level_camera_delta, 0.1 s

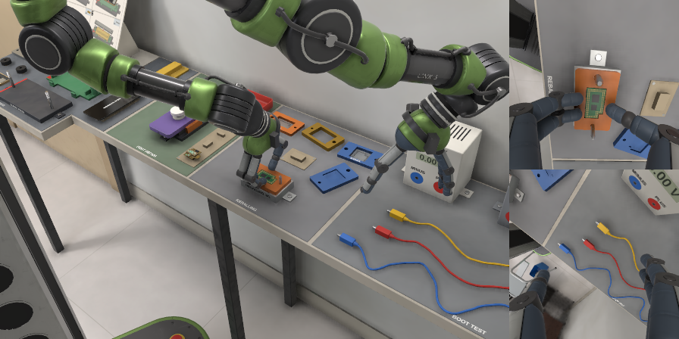R 229 674 727, -13 99 -5, 98 14 11, 126, tips 0 -75 146, 12 74 147, -12 74 147. L -30 775 890, 2 100 3, 64 -4 77, 28, tips 0 23 129, 12 -22 130, -12 -22 131. Base. Camera 807, -4 65 76, 100 7 0

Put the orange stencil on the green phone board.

R500500500i500500500 L500492500497501503521t500510502i500489502m500489502 B500500500
